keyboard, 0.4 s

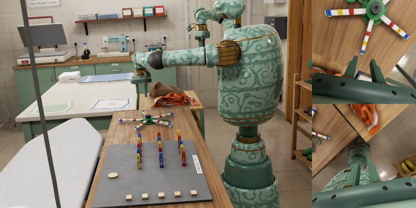R 250 270 2054, 0 100 0, 44 0 90, 21. L -111 479 1940, -1 100 -1, -97 -1 -26, 33. Base. Camera 598, -2 27 96, 100 7 0

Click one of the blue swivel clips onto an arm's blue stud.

L> s106 e3
